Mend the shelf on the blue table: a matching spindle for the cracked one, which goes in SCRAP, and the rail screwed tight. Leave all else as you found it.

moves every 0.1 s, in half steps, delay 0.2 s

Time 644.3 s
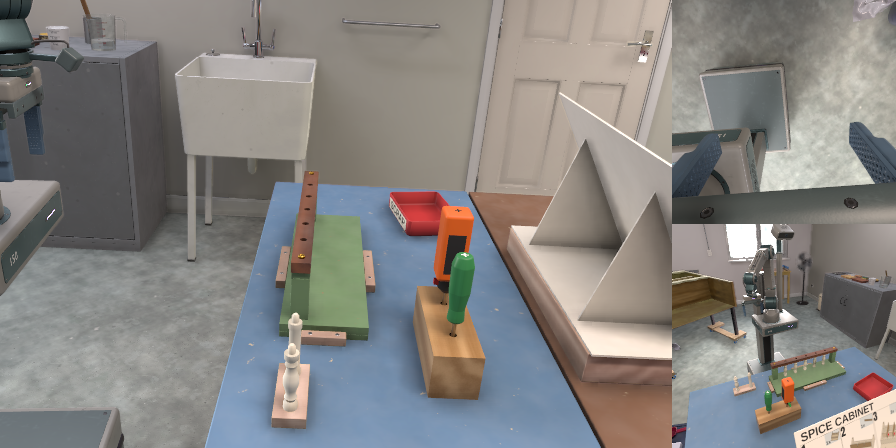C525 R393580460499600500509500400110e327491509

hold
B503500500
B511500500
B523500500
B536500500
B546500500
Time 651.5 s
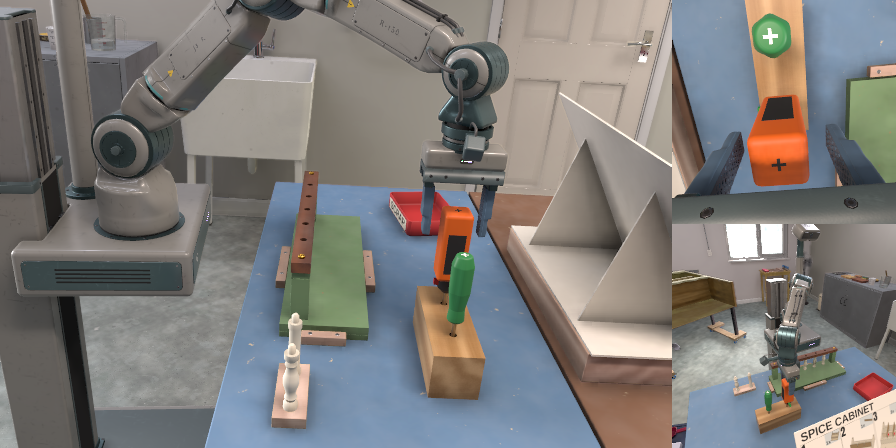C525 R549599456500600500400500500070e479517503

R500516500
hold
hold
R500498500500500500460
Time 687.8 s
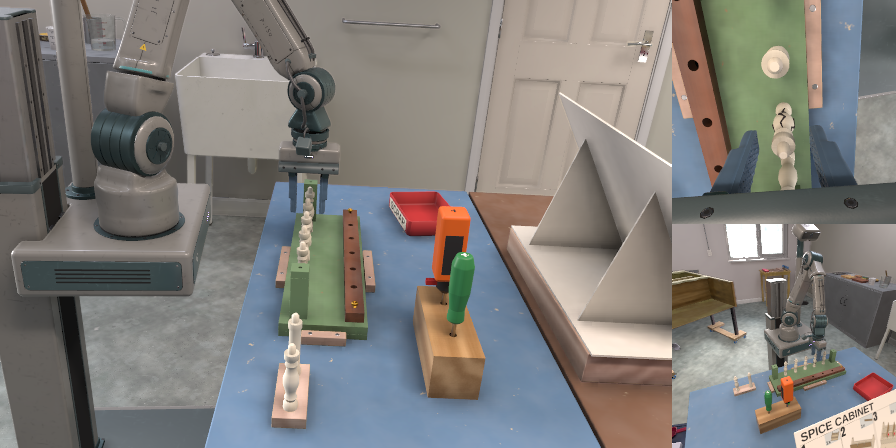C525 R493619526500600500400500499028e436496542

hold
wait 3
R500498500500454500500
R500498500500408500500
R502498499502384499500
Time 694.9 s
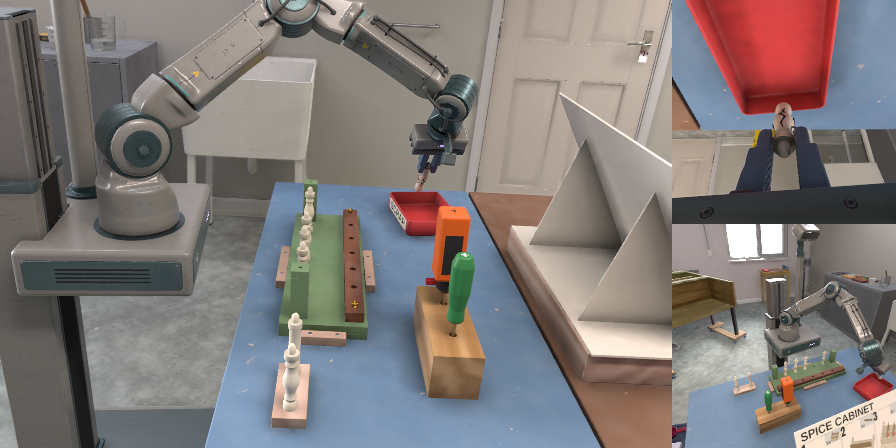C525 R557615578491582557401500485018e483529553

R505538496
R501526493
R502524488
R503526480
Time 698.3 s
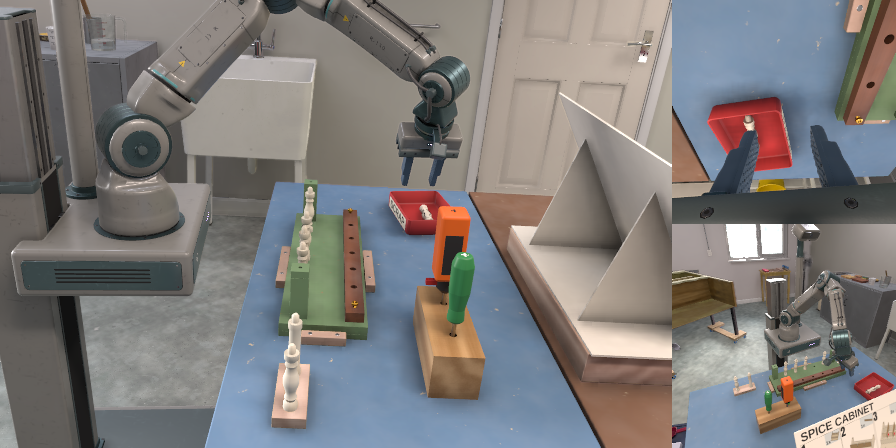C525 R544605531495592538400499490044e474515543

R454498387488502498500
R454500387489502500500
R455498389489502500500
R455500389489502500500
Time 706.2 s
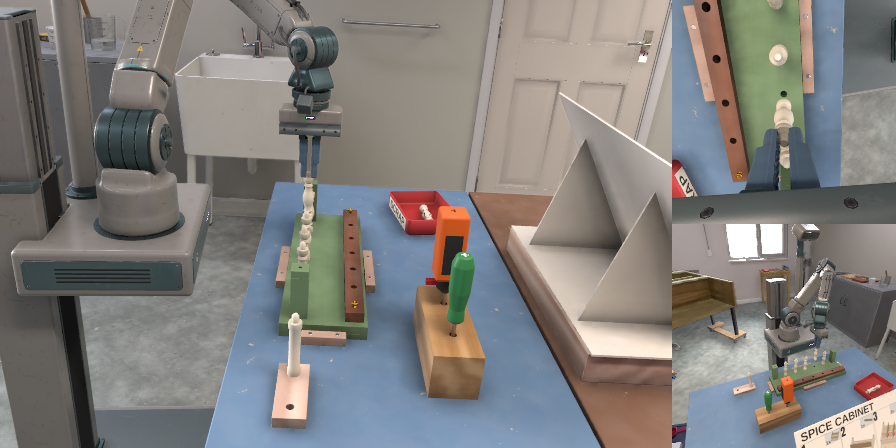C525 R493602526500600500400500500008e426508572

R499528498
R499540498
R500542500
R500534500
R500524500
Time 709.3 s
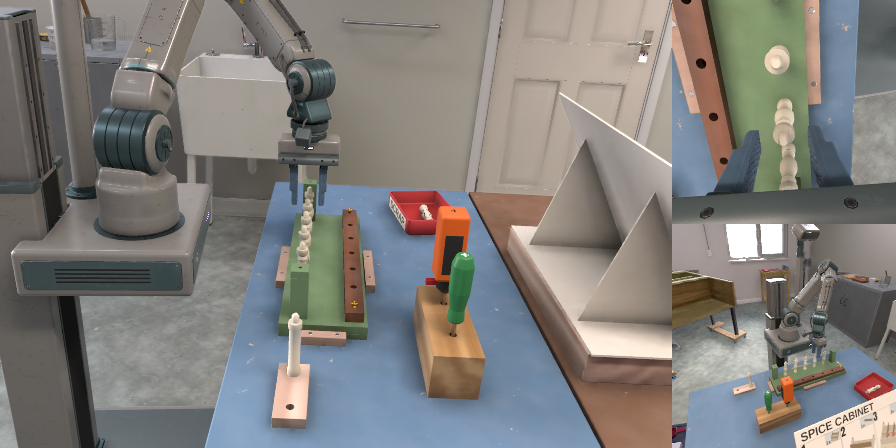C525 R493615526501600500400501499040e434509571

R525462481
R550466465
R576480448
R584496442
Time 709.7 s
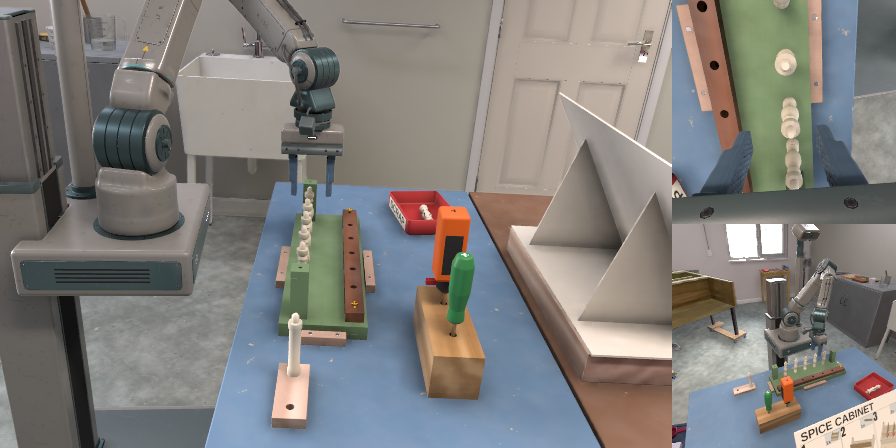C525 R498608522501600500400501499054e435508569

R579522444e603528478
R564546455500500500500
R537562474
R513564490
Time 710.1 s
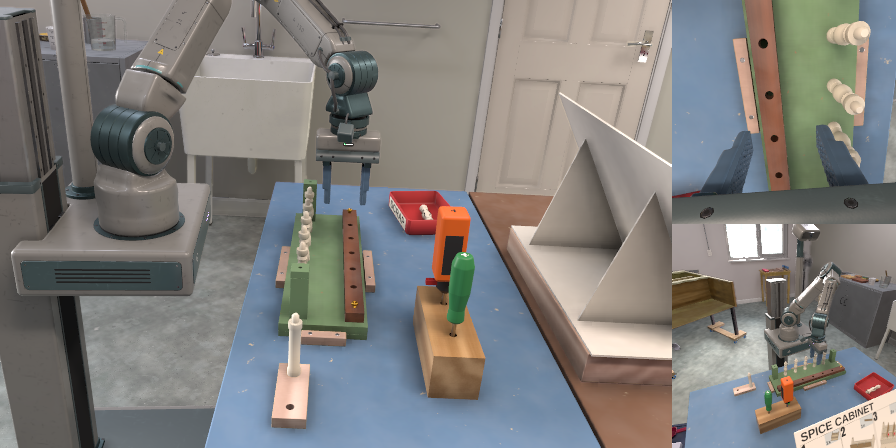C525 R513612511500600500400500499054e455513564

R500552500
R498534501
R500516500
hold
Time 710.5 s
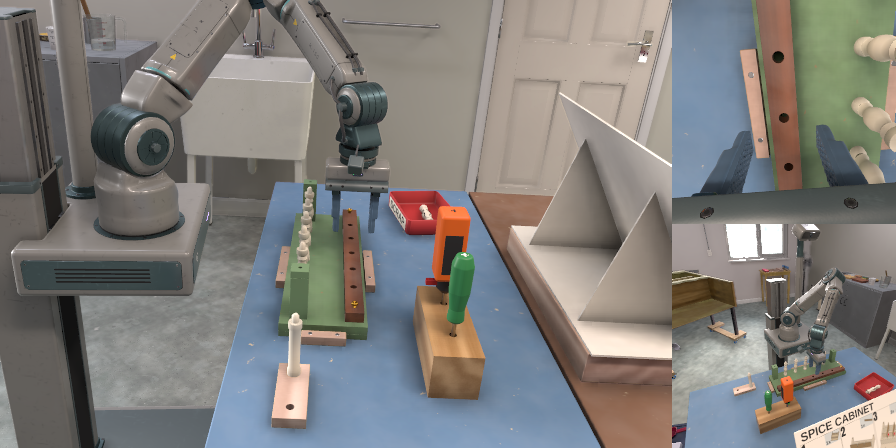C525 R515623510500600500400500499054e463517563

hold
hold
R500516500
R500534500
R500550500
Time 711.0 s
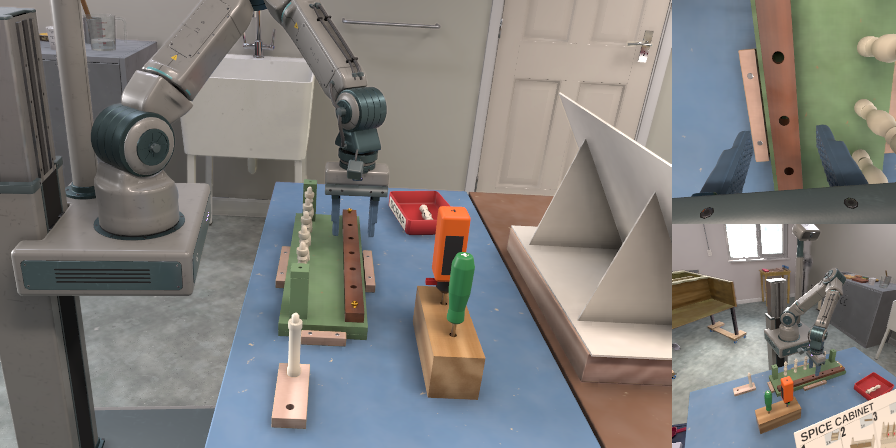C525 R515623510500600500400500499054e463517563

R500554500e532528504
R500546500e527526504
R500534500
R499516498
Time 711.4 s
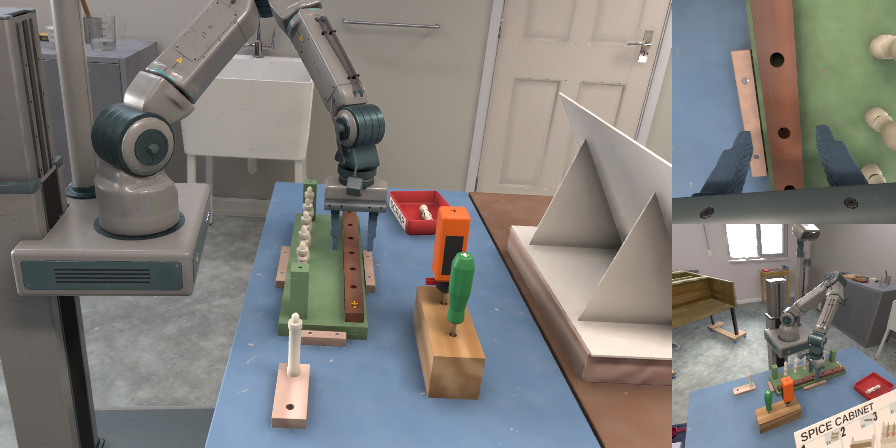C525 R515633510500600500400500499054e469522563

hold
R500500500
R500500500500500500460
R500500500500500500460
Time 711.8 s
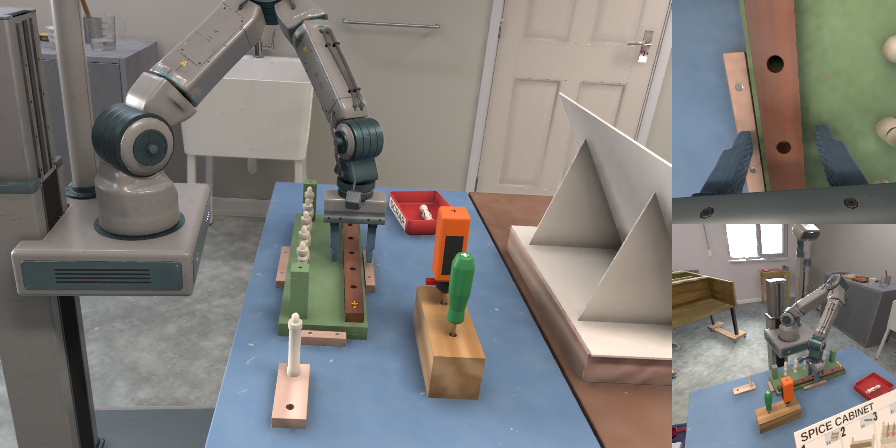C525 R515637510500600500400500499054e470523563

R500500500500500500461
hold
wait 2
R500484500
R500464500
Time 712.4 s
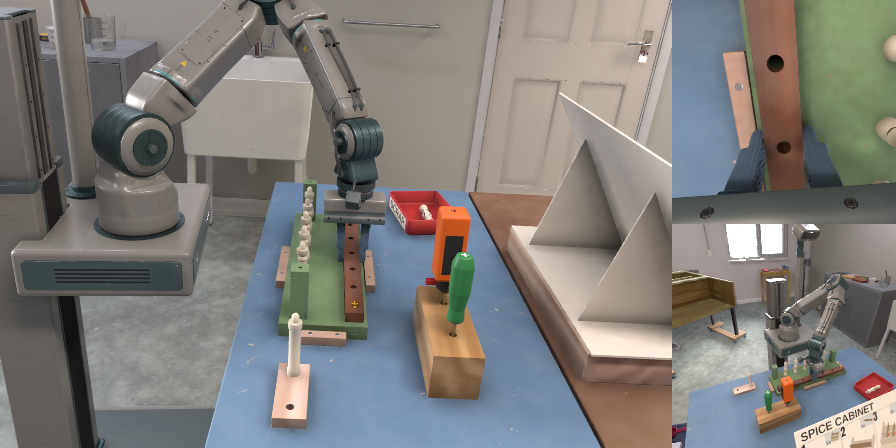C525 R515637510500600500400500499029e471523563

R500436500
R498416501
R491402499e442462502
R480404499
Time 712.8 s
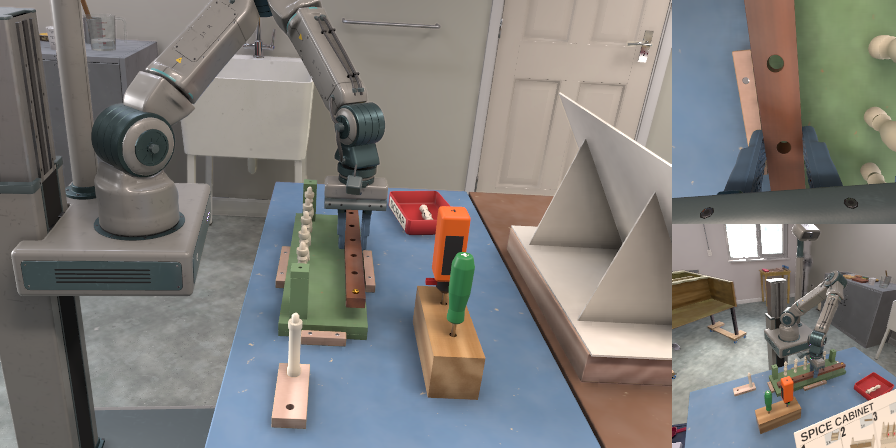C525 R515625510501600500400501499029e464517563

R466424501
R455448501
R459470499
R471484499
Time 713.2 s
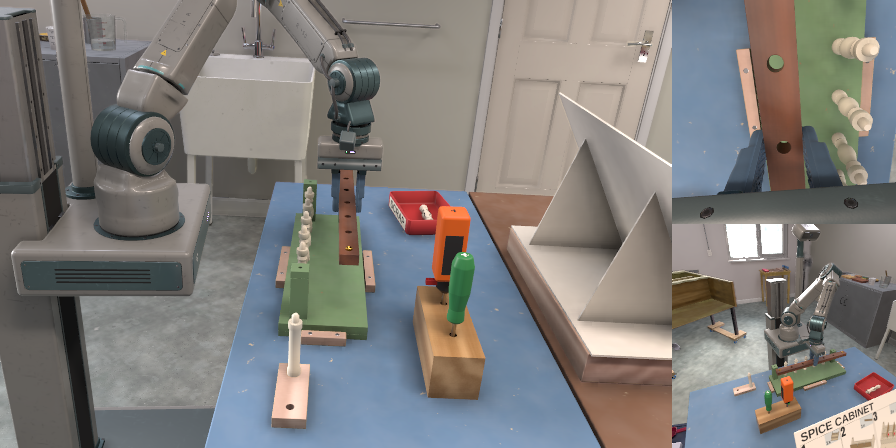C525 R509609510501600500400501499029e450510563

R487496499
hold
R500500500
hold
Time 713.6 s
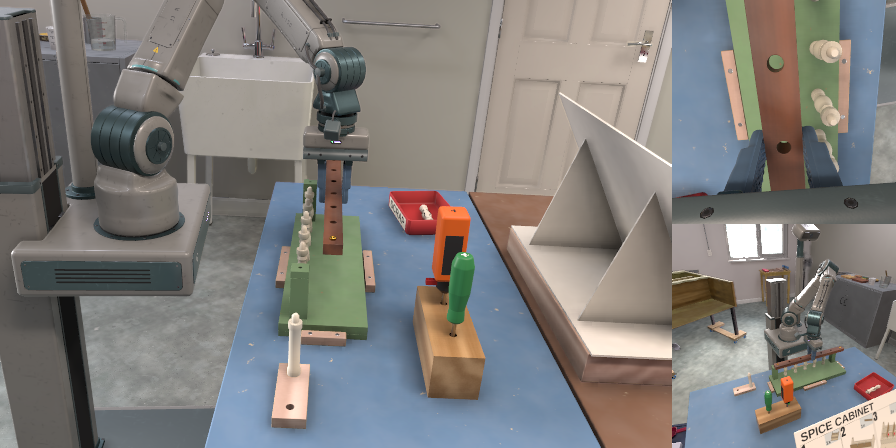C525 R505607510500600500400500499029e447508562

R497498499
R487500499
R471500499
R456500498
R449502497
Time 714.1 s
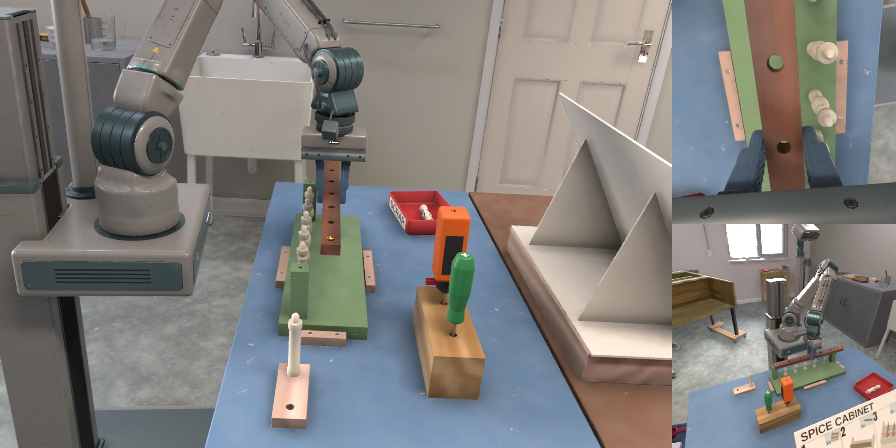C525 R502608510500600500400500499029e445507562

R456508498
R470512499
R485516500
R494518500
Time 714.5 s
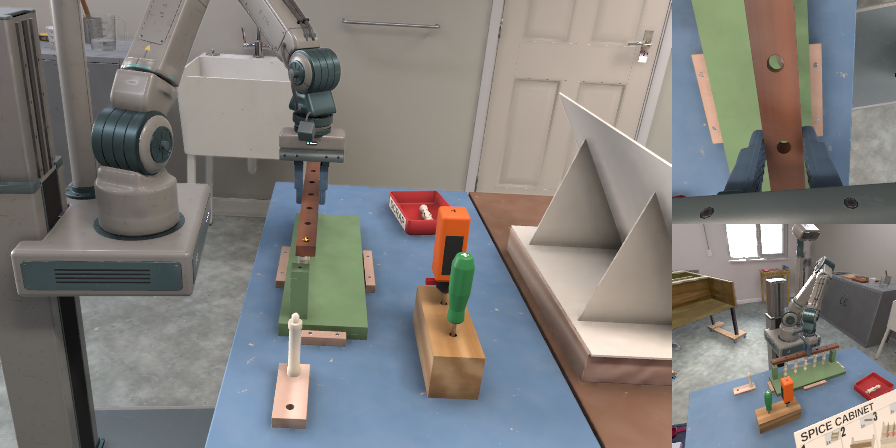C525 R493609510501600500400501499029e439504561

R499518498
R502516499
R500514500
R500512500
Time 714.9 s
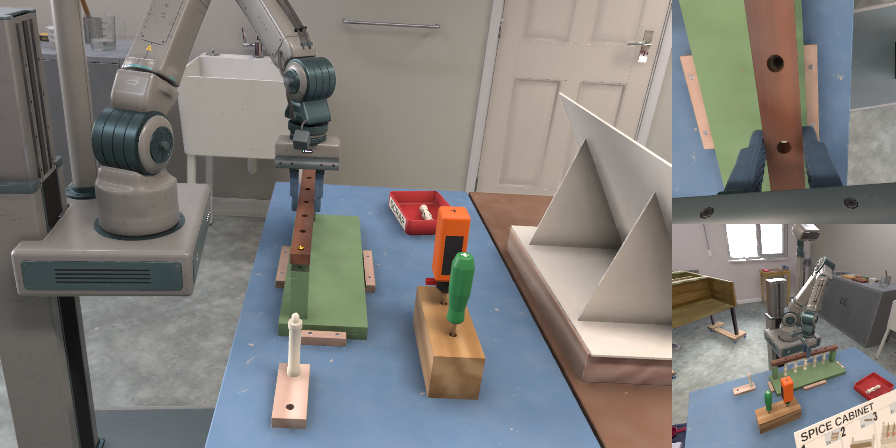C525 R493613510500600500400500499029e441505561

R499514498
R499514498
R500510500
hold
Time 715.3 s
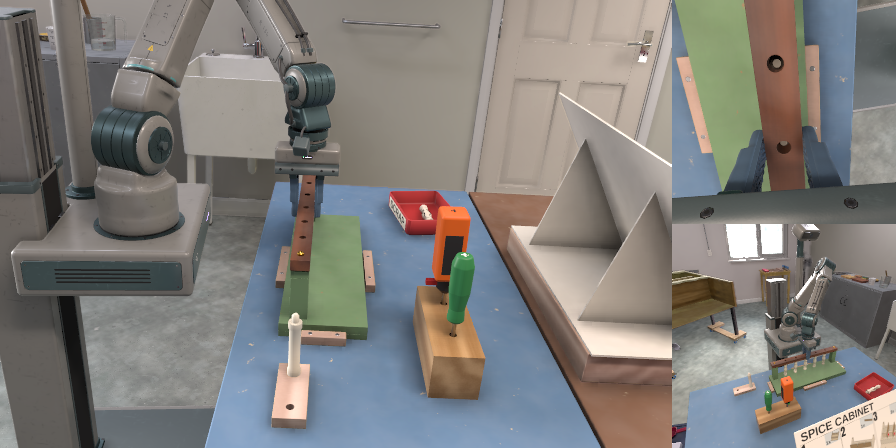C525 R493615509500600500400500500029e442505560

hold
R500500500
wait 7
R500500500500500500523
hold
hold
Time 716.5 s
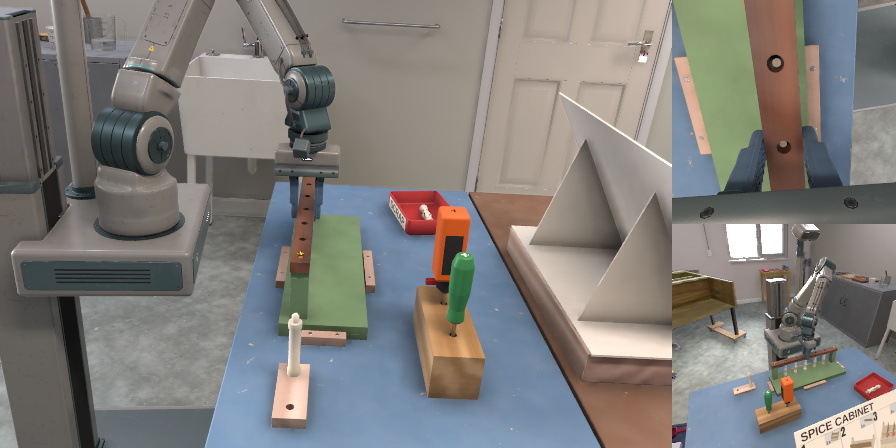C525 R493615509500600500400500499032e442505560

hold
R500496500
R500486500
R502470499
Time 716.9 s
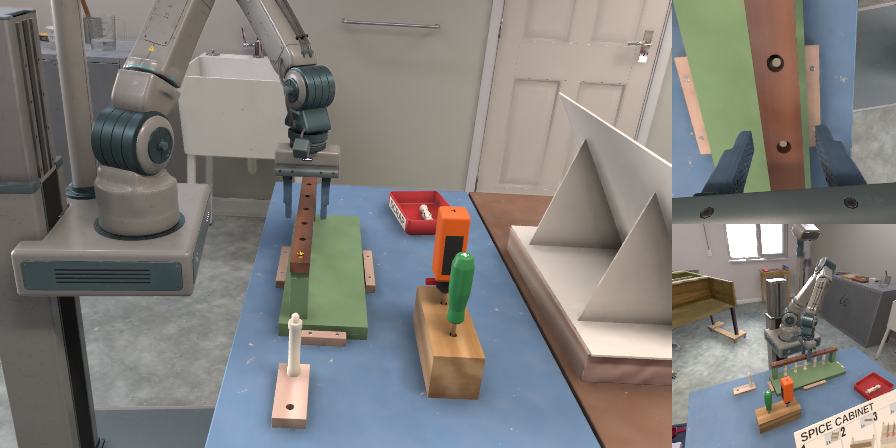C525 R493615509500600500400500500052e442505560

R505442496
R514422488
R536422471
R559434454
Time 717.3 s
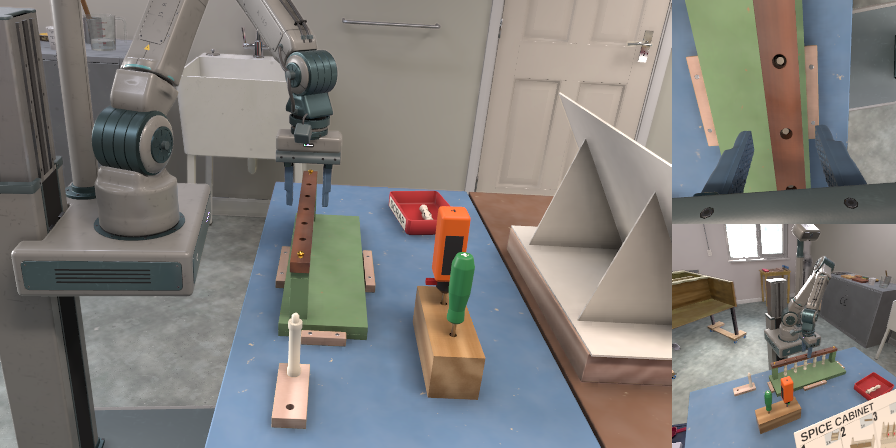C525 R494605508500600500400500499052e437504561

R576448441
R578456436
R580460435e578516464
R580460435498500501500
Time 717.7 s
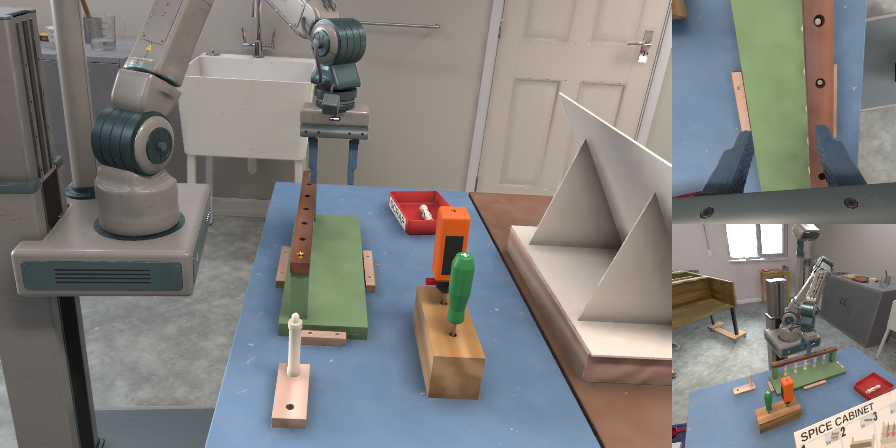C525 R508593498500600500400500500052e447503554

R580462437
R580462435
R581464435
R581468435500500500517
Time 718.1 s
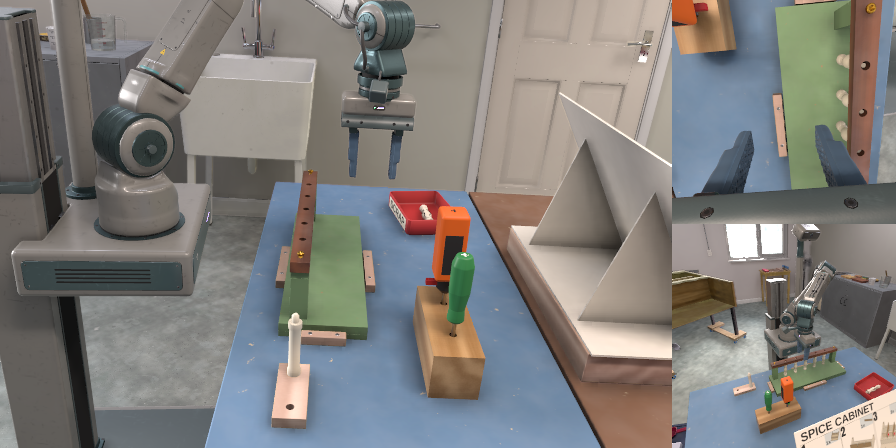C525 R524585484499600500400499500052e463509546

R580476437
R577482439
R565490448501500497500e558542446
R552494457
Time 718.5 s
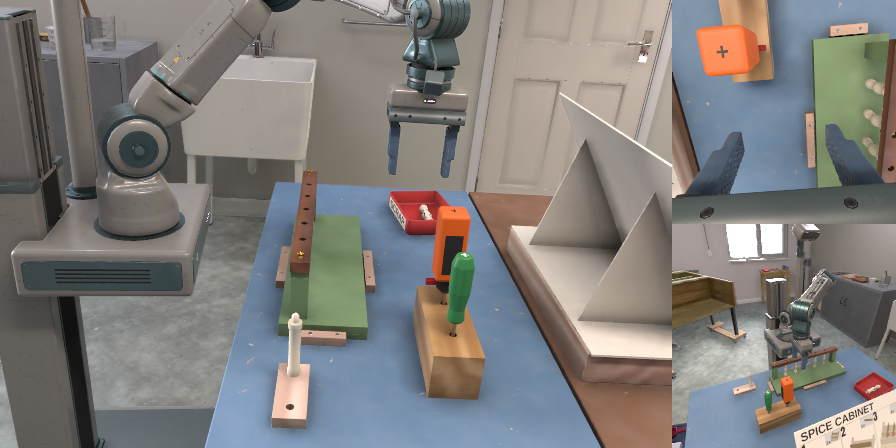C525 R540579471499600500400499500069e479517533

R536498472
R523498482
R511500491
hold
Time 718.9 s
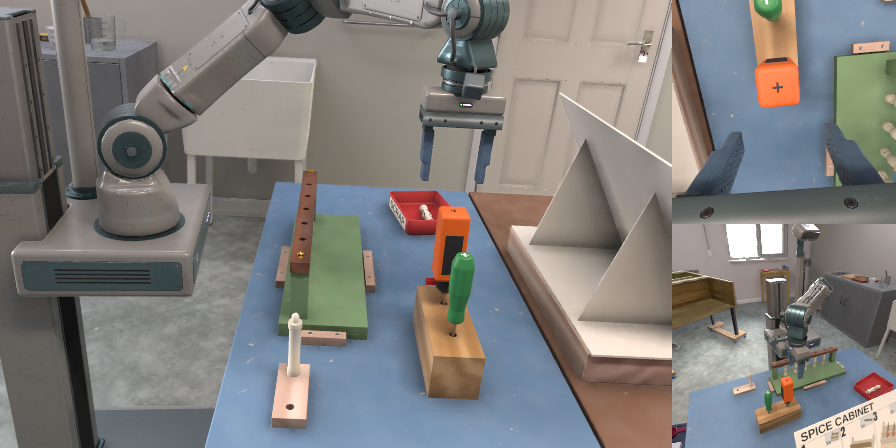C525 R548578464500600500400500500069e486523526

hold
hold
R498506486
R500518472
R499538460
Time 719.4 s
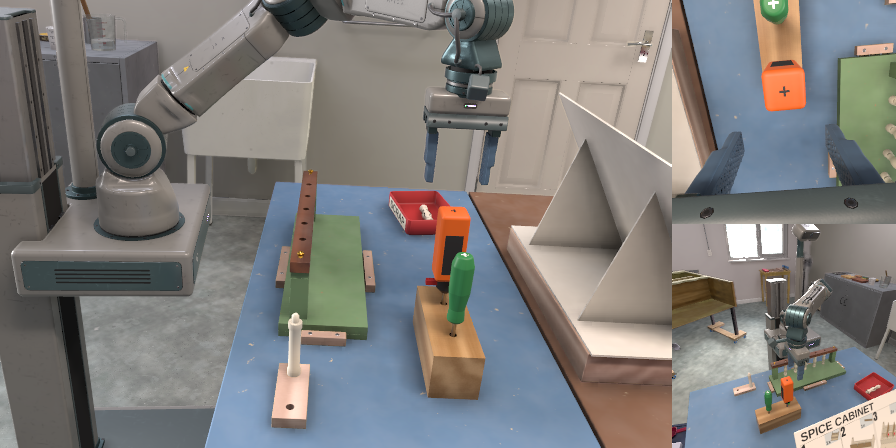C525 R549579463500600500400500500069e486523525

R499556460
R500570472
R502576488e519526505
R500574500
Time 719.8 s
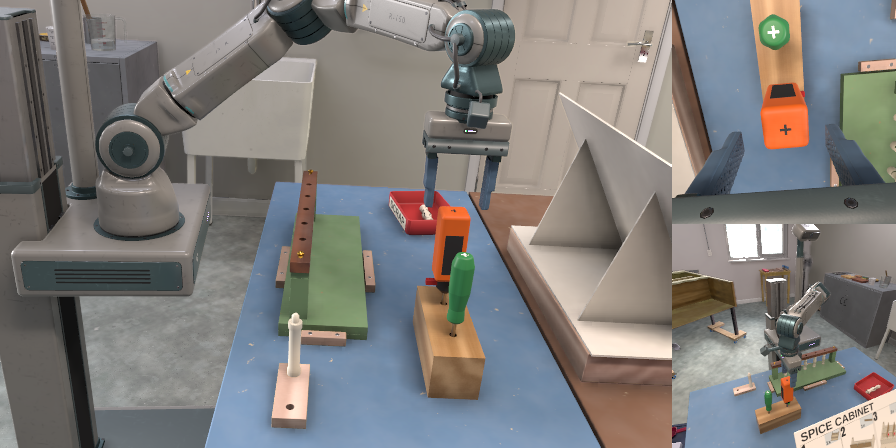C525 R549589456500600500400500500069e490527521

R499568503
R499550498
R499532498
R500516500
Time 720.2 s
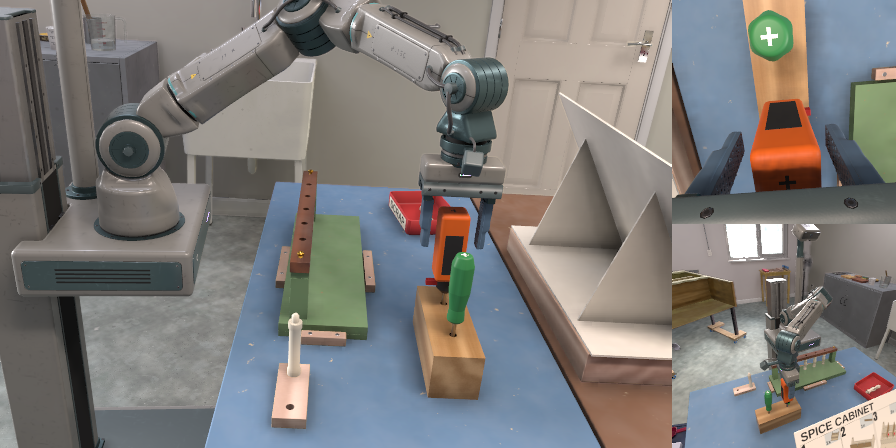C525 R549603456500600500400500500069e493531522

hold
R500500500
R500498500500500500460
R500498500500500500460
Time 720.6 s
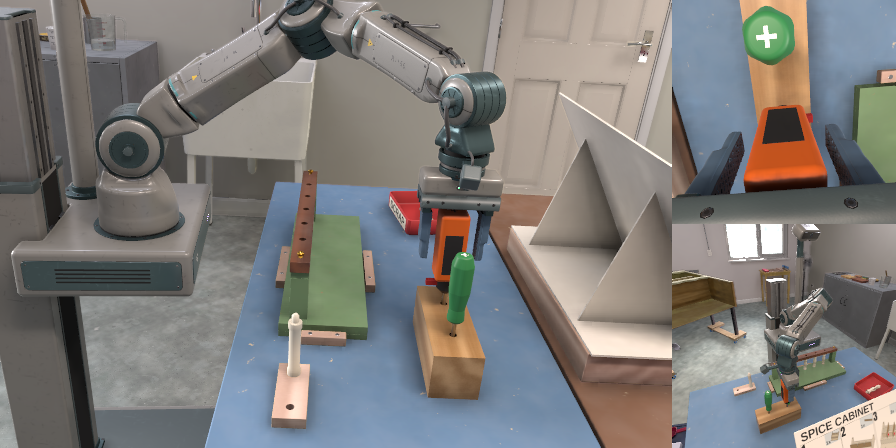C525 R549605456500600500400500500069e493532522

R500500500500500500460
R500500500500500500460
R500500500500500500490
R500500500500500500490
R500500500500500500490
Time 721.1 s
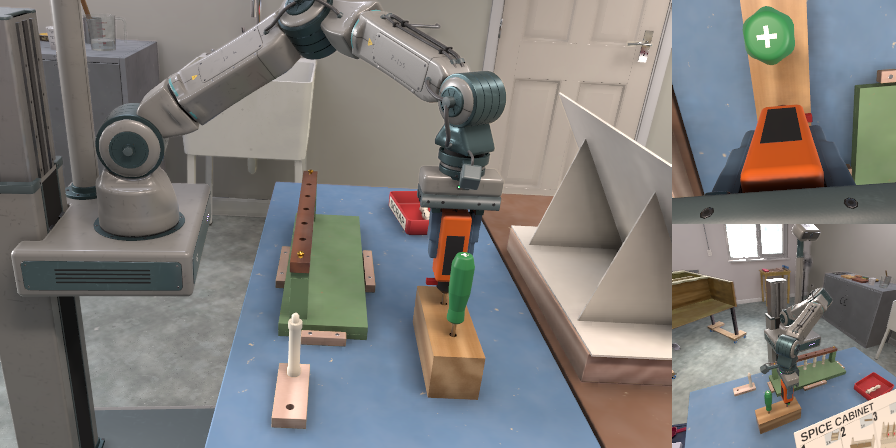C525 R549605456500600500400500500042e493531522

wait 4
R500482500
R500460500
R500428500
R497402499e483476494
R496384500
R488382503500496500500
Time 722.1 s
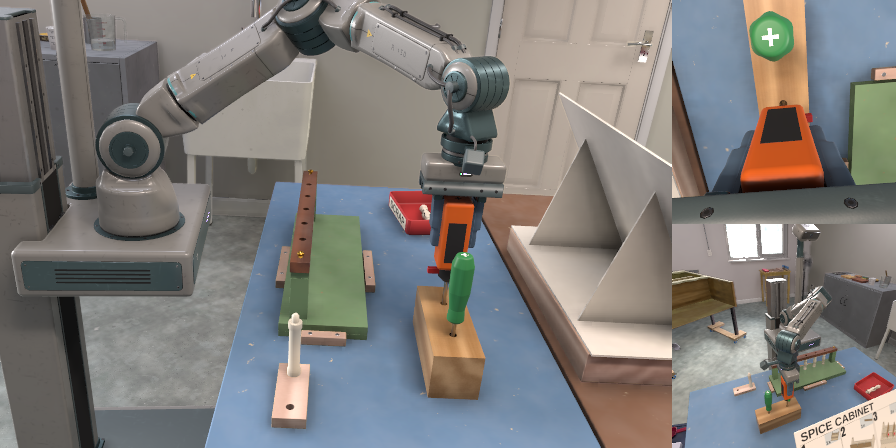C525 R549595456500600500400500500042e490528521

R463392504498490501500
R438406506498482501500
R411432508500474500500
R393460509500468500500e421432534
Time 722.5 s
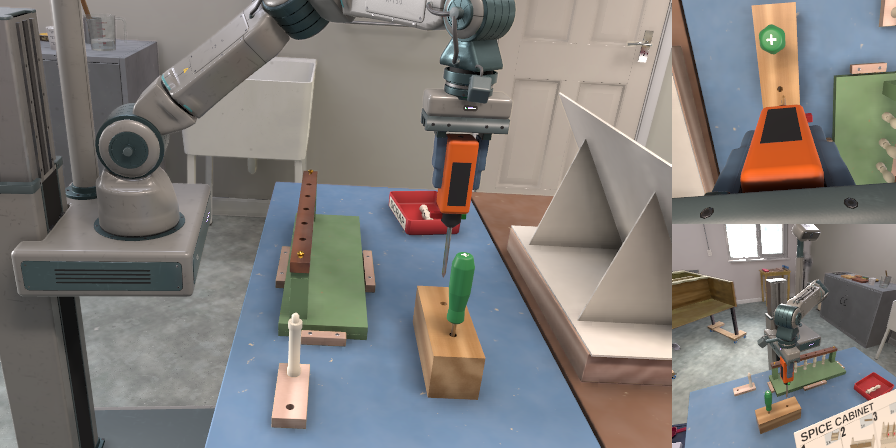C525 R544573456500600499400500495042e482518521

R383484510500466500500
R380494514499466503500
R380498512499466503500
R385498510499466503500e383444504
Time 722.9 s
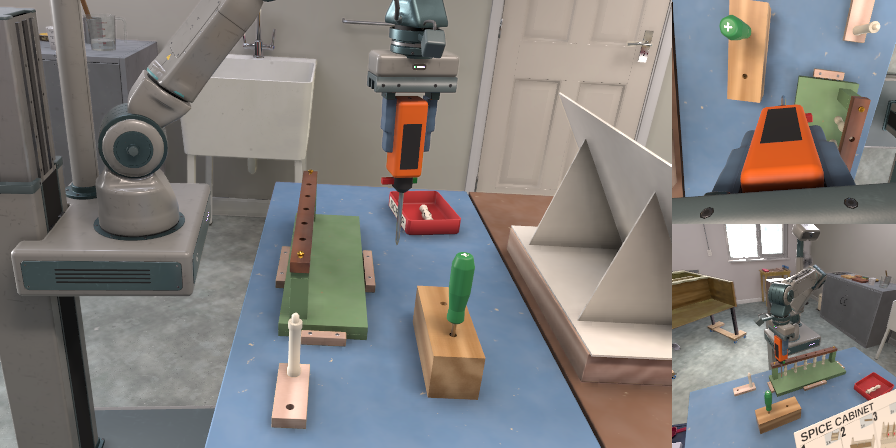C525 R522566458501600499404500473042e464504528

R398498509500470500500e387454494
R417498508500474500500e396464484
R441498504499482503500e421476480
R462500502499490503500
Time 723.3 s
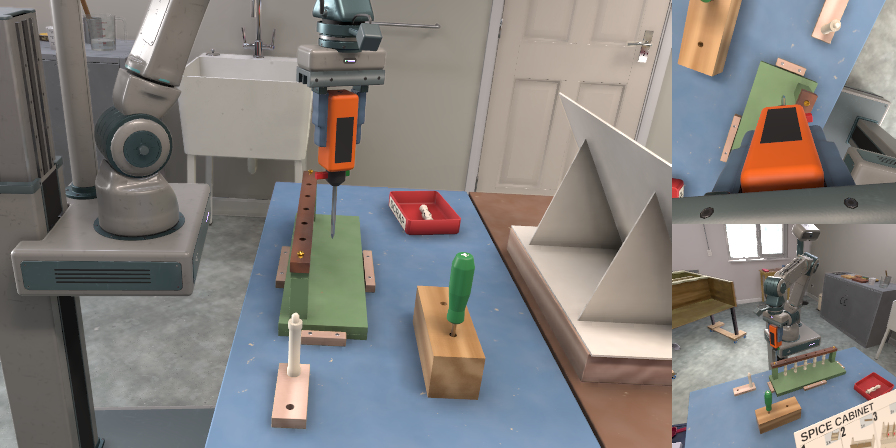C525 R500566460501600499412500452042e440494527

R484500502
R494498502500498500500
hold
hold
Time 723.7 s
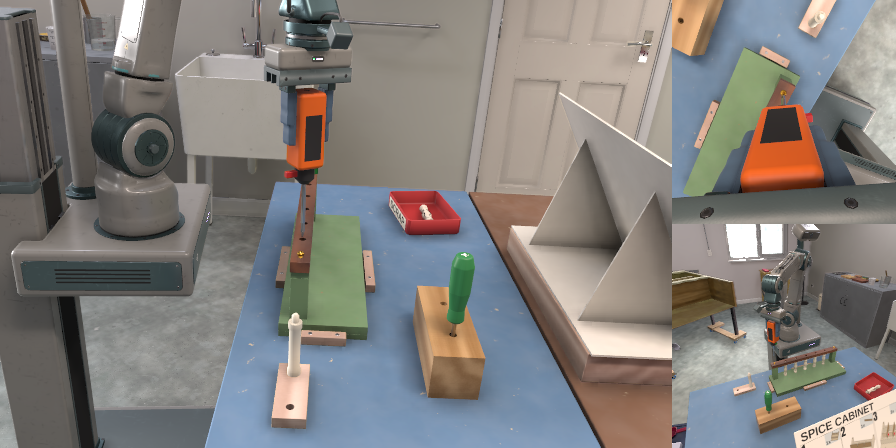C525 R493566461500600498416499446042e433492525

R500510500
R501522502
R499528503
R499526503
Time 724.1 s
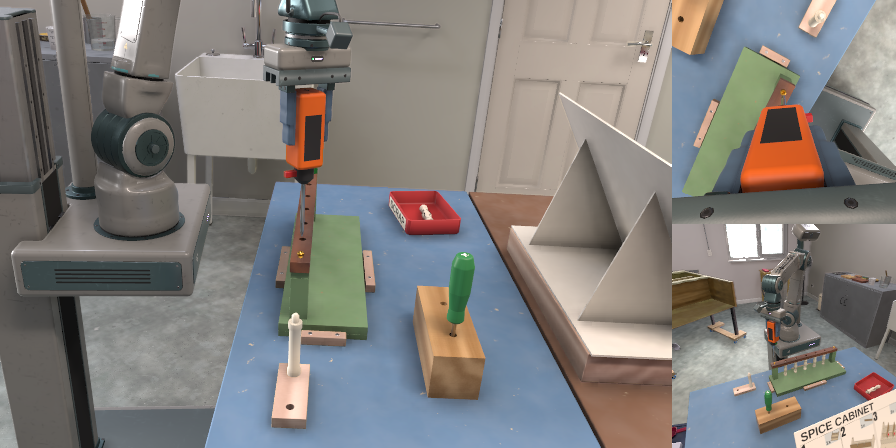C525 R493567461500600499416499446042e434492524

R498520501
R500514500
R500512500
R500512500
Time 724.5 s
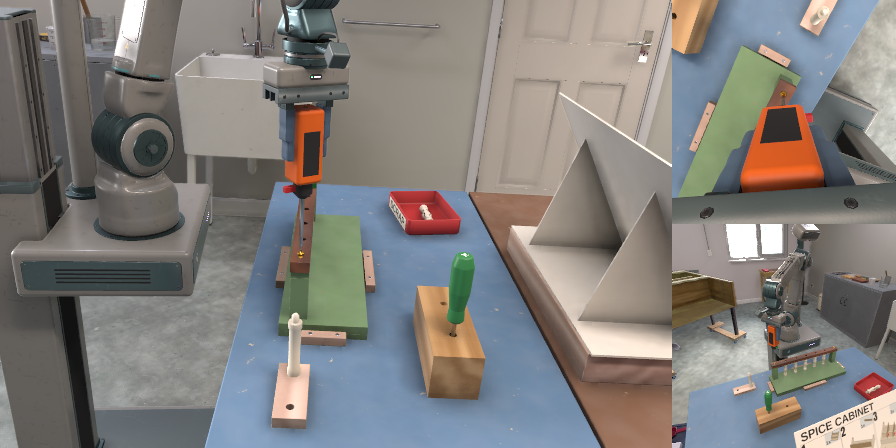C525 R493572461500600499416499446042e435493525

hold
hold
hold
hold
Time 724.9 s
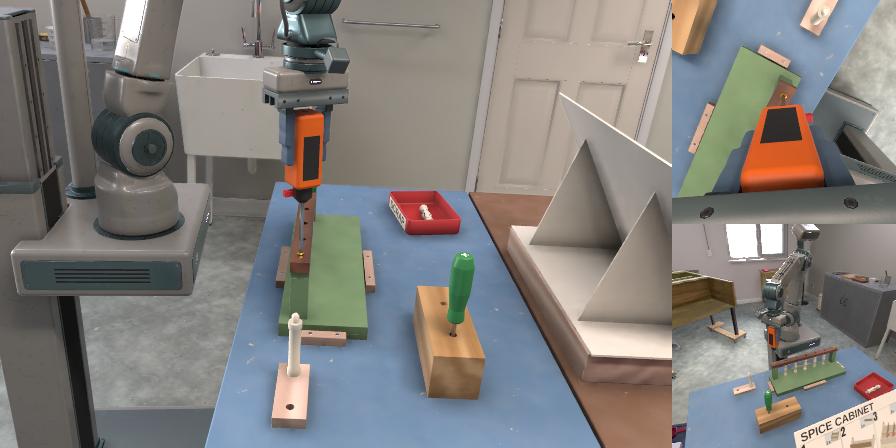C525 R493573461500600498416499446042e435493525

hold
hold
R500510500
R500512500
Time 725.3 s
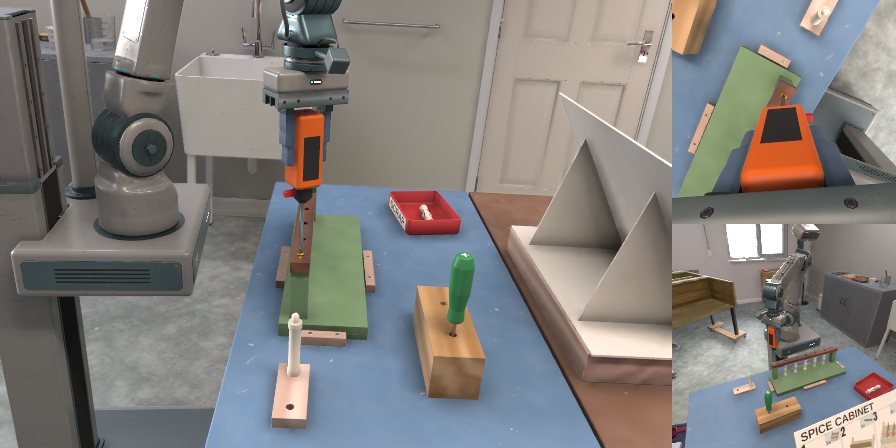C525 R493573461500600498416499446042e435493525

R500514500
R500516500
hold
hold
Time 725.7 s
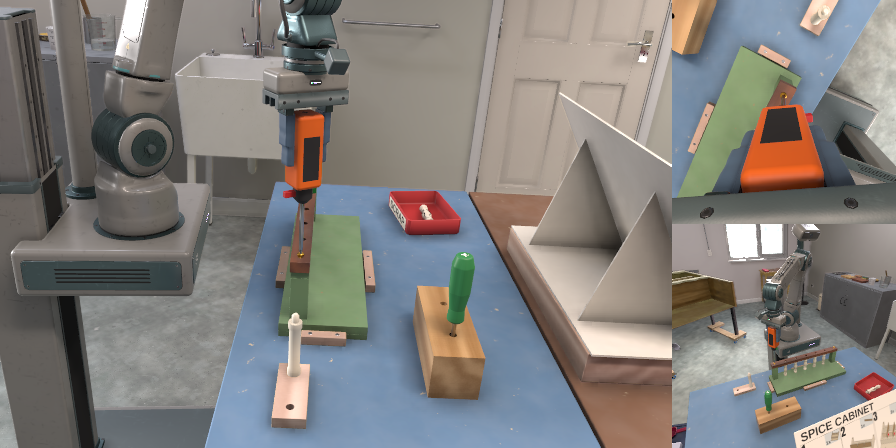C525 R493574461500600499416499446042e435493525

R500516500
hold
R500516500
hold
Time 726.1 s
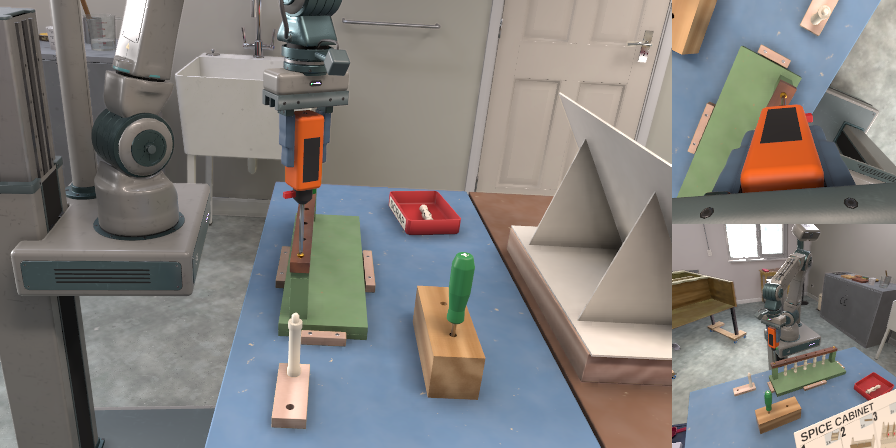C525 R493574461500600499416499446042e436493524

hold
R500516500
hold
R500516500
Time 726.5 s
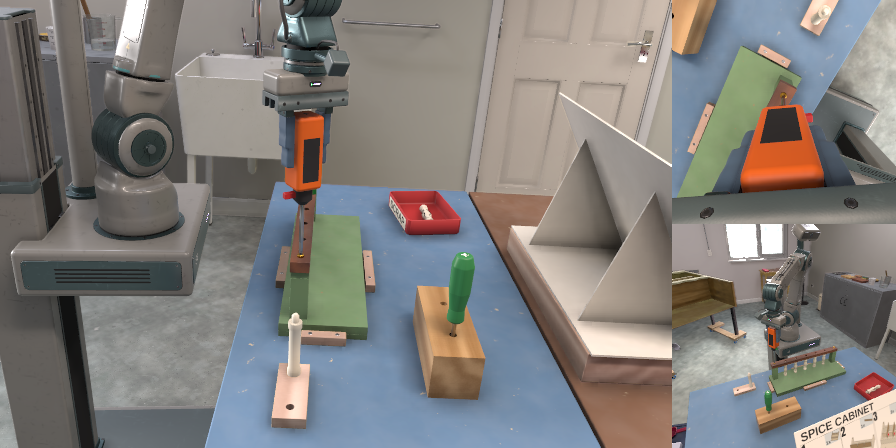C525 R493574461500600499416499446042e436493524

hold
hold
R500514500
R500516500
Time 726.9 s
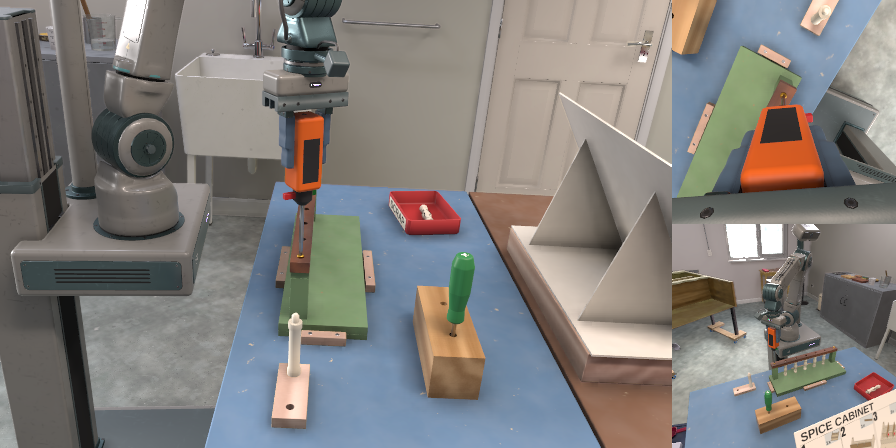C525 R493575461500600499416499446042e436493524

hold
hold
hold
hold
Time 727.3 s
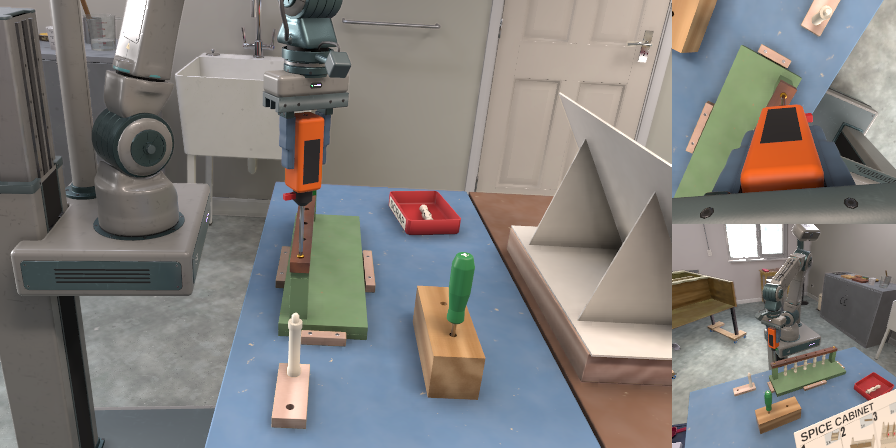C525 R493575461500600499417499444042e436493524

hold
R500516500500494500500
R500514500500486500500
R500502500500488500500
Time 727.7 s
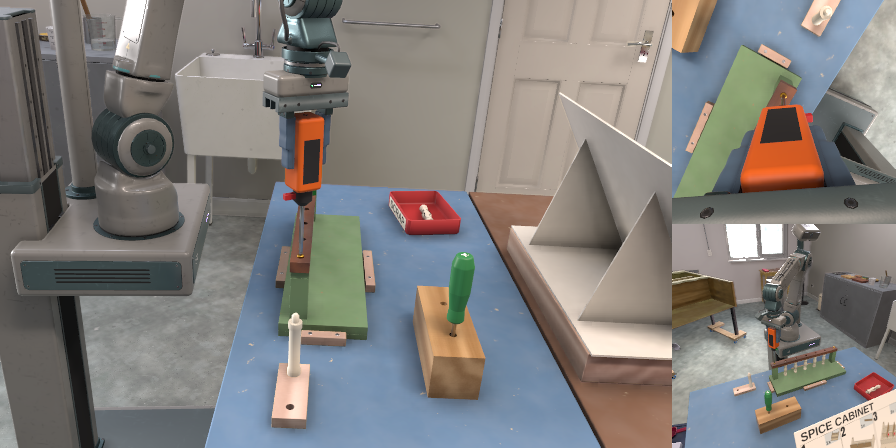C525 R493575461500600499418499443042e435493524

R501488502500494500500
R500470504
R499458509500498500500
R499462524500492500500e486498519
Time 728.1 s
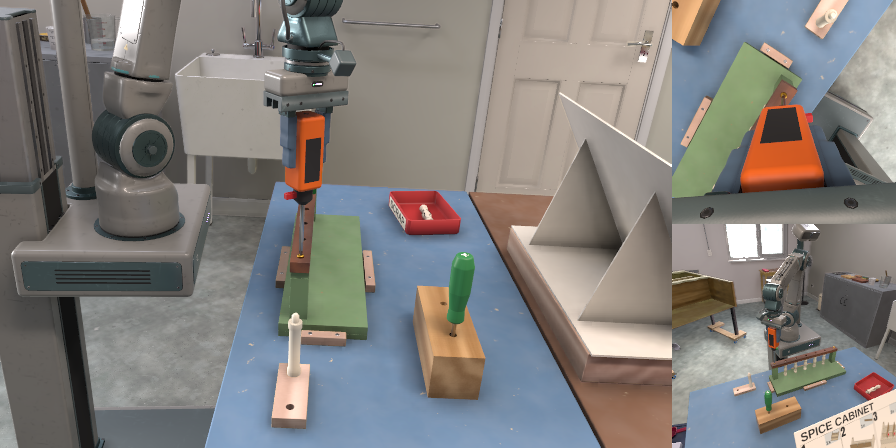C525 R493572462500600499421499439042e432492522

R501470545500486500500
R500480575500480500500
R498490598500474500500
R499498608500470500500
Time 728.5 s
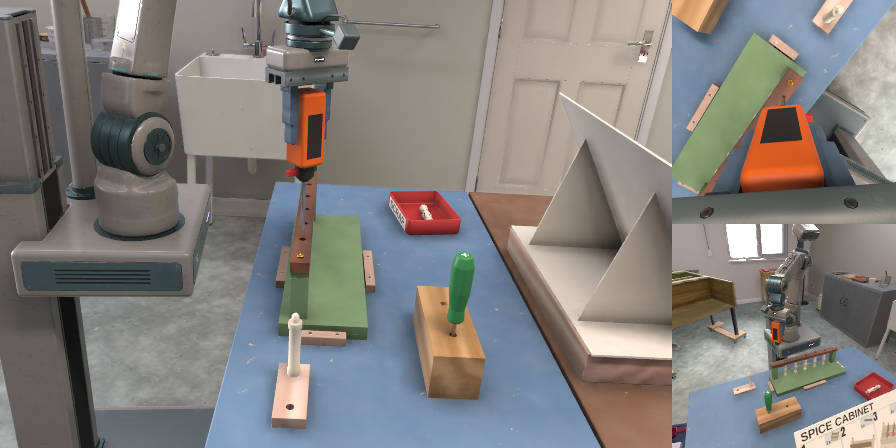C525 R493566470500600499427499432042e430493531

R498500613500470500500
R497500611501470502500e467520578
R498498613501468502500e460520566
R500498612500468500500e457520558
